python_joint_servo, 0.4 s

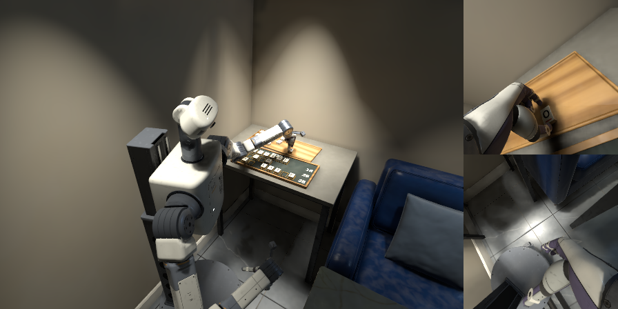R joints 15 29 -52 109 51 -83 54, 285 -30 622, -74 26 -62, 68 25 -69, 96, tips 15 -12 123, 21 106 124, 4 106 125, -13 107 122, -28 104 102. L joints 1 53 35 78 18 -80 39, 384 781 799, 1 3 -100, -27 -96 -3, 27, tips 15 -18 124, 15 -75 125, 6 -44 74, -10 -40 66, -21 -39 60. Torso joints 594. Base. Camera 371 -681 1672, -21 81 -54, 97 24 -2
right.servo_j([0.269, 0.505, -0.909, 1.899, 0.890, -1.457, 0.936])
right.gripper.move(0.096)
right.move_thumb(0.015, -0.012, 0.123)
right.move_index(0.021, 0.106, 0.124)
right.move_middle(0.004, 0.106, 0.125)
right.move_ring(-0.013, 0.107, 0.122)
right.move_little(-0.028, 0.104, 0.102)
left.servo_j([0.012, 0.921, 0.618, 1.359, 0.319, -1.388, 0.686])
left.gripper.move(0.027)
left.move_thumb(0.015, -0.018, 0.124)
left.move_index(0.015, -0.075, 0.125)
left.move_middle(0.006, -0.044, 0.074)
left.move_ring(-0.010, -0.040, 0.066)
left.move_little(-0.021, -0.039, 0.060)
torso.move(0.594)
base.move(0.000, 0.000, 0.000)

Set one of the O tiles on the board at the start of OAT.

left.servo_j([0.012, 0.912, 0.611, 1.357, 0.312, -1.378, 0.692])
left.move_index(0.015, -0.076, 0.125)
left.move_ring(-0.010, -0.040, 0.065)
